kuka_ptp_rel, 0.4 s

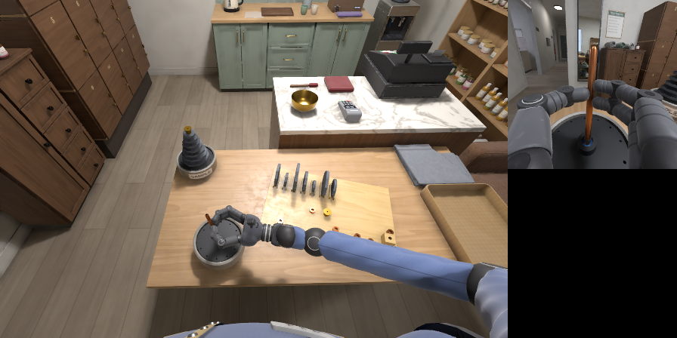R joints 24 41 -75 111 -3 16 122, 506 143 977, 17 99 0, 99 -17 0, 4, tips 0 -16 160, 15 10 161, -15 10 161. Torso joints 917. Base. Head 0 50. Camera 132 -6 1728, 64 0 -77, 0 -100 0

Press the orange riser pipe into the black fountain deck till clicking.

PTP_REL {A1 -0.21, A2 -0.17, A3 -0.03, A4 -0.68, A5 -0.19, A6 0.21, A7 0.20}
GRIP(0.2)
SET_thumb({thumb_x 0.0, thumb_y 1.0, thumb_z -1.0})
SET_index({index_x 0.0, index_y 1.1, index_z 1.0})
SET_middle({middle_x 0.0, middle_y 1.0, middle_z 0.9})
